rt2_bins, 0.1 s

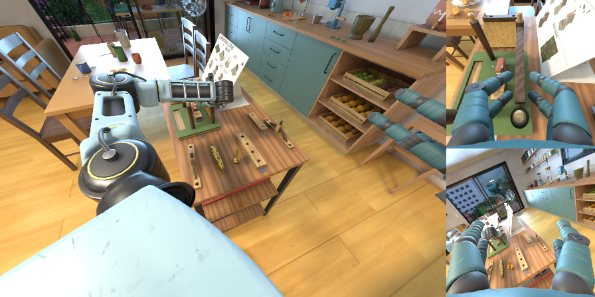R 440 5 386, 58 81 -7, 73 -56 -38, 112, tips 19 -66 131, 19 66 131, -19 66 131, -19 -66 131. L 469 586 127, 25 75 -61, 94 -33 -2, 25, tips 18 21 131, 19 -21 131, -19 -21 131, -19 21 131. Base. Head 49 50. Camera 103 60 537, 42 49 -77, 76 -65 0

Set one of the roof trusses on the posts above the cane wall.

0 128 128 128 128 128 128 0 128 128 128 128 128 128 128 128 128 128 128 128 128 128 135 128 128 128 199 128 128 128 128 128 128 128 128 128 128 128 128 128 128 128 128 128
